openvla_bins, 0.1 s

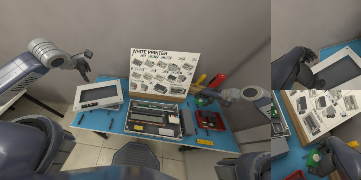R 424 71 593, -2 61 80, -47 -70 53, 30, tips 14 15 124, 14 76 125, 6 45 63, -10 43 56, -22 42 51. L -271 -86 516, 4 57 82, 24 79 -56, 68, tips 15 -5 124, 21 -88 126, 3 -88 126, -12 -88 122, -27 -90 109. Base. Camera 1432, 0 -60 -80

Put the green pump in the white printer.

111 127 123 128 117 114 40 128 128 128 128 128 128 128 128 128 128 128 128 128 128 128 128 128 128 128 128 128 181 128 128 128 128 128 128 128 128 128 128 128 128 128 128 128 128 128 128
